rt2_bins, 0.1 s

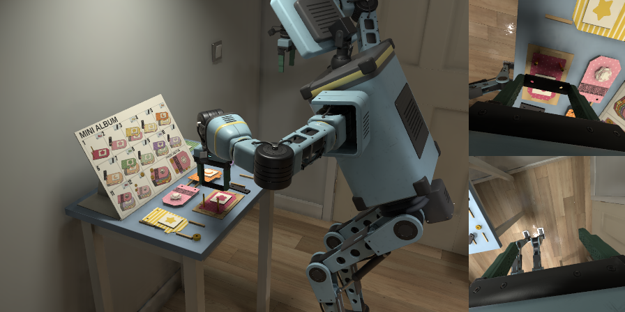R 439 -305 286, 0 0 -100, 0 -100 0, 110. L 390 422 90, -2 0 -100, 100 -2 -2, 79. Base. Camera -253 1552 813, 41 -80 -44, -89 -45 0

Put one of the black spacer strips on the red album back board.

0 128 128 128 128 128 128 0 128 131 127 128 128 128 95 128 128 128
